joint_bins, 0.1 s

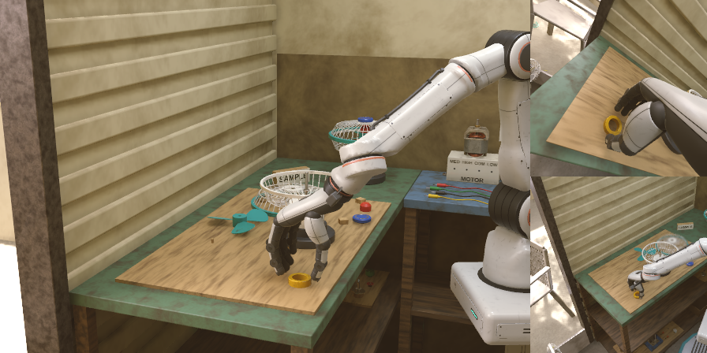R joints -22 4 120 -58 47 70, 582 110 895, 0 0 -100, 87 -49 0, 61, tips 22 25 176, 30 108 178, 5 108 178, -18 109 173, -39 111 155. Torso joints 412. Camera 665 1515 1490, -1 -96 -26, -100 1 0

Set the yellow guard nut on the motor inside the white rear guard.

128 130 129 126 126 132 114 128 128 128 128 128 128 128 128 128 128 128 128 128 128 128 128
